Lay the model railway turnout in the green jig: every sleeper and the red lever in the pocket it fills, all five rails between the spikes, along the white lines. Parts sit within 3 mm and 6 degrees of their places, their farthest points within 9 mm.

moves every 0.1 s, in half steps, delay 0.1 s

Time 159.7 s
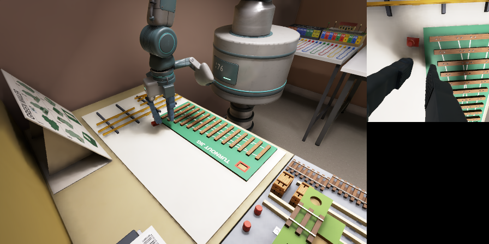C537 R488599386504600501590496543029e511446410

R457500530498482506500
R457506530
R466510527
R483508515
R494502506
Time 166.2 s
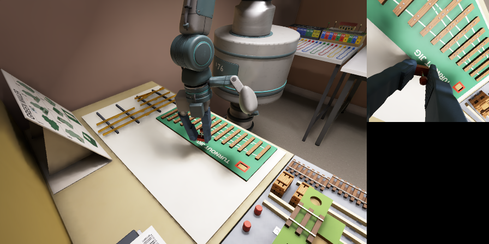C537 R519598358515599496594484471023e528448395

R562498455501536498500
R562496455498536499500
R562498457498534499500
R557500459498532499500
R549504463498530499500
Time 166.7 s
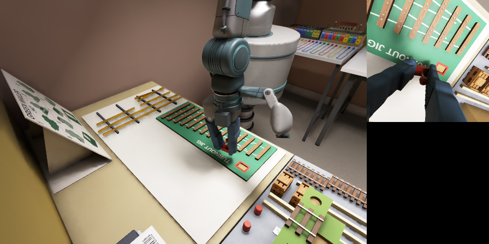C537 R535598346513599491580484442023e540448389

R538508472498522499500
R527512481500516500500
R515508492
hold
R499496502498500499500
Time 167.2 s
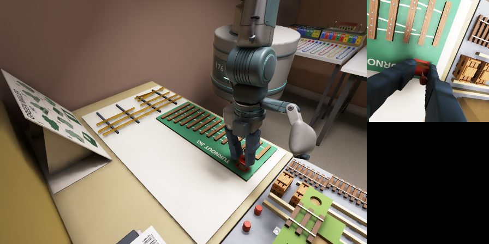C537 R544601339512599489568484429023e547451385

hold
hold
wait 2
R501498504
hold
hold
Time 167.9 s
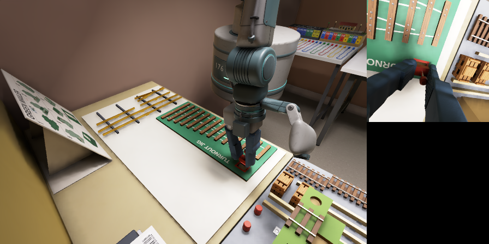C537 R544601339512599488568484429023e547451385

R499496502
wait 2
R500510500500502500500
R501520498
R501524498
R500518500
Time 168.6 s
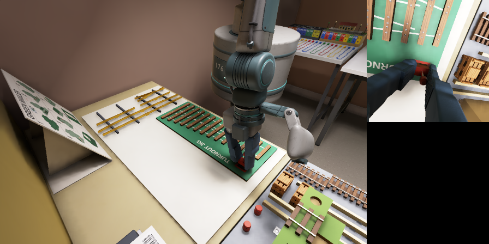C537 R544604339512599489568484428023e546453384

R497508501498502499500
R497502503
R499500504
R501502503
hold
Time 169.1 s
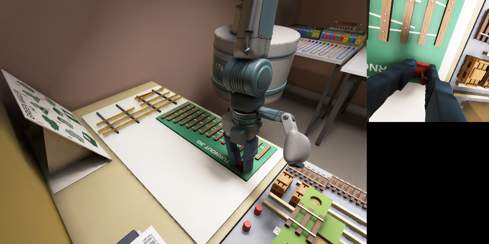C537 R543607339512599488567483428023e545455383

hold
hold
R499500502500500500510
R499500502500500500504
hold
hold
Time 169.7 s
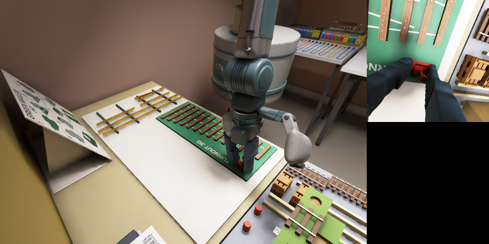C537 R543606338512599488567483428030e546455383

hold
R501502503
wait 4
R501486503
R501470503
R499450502
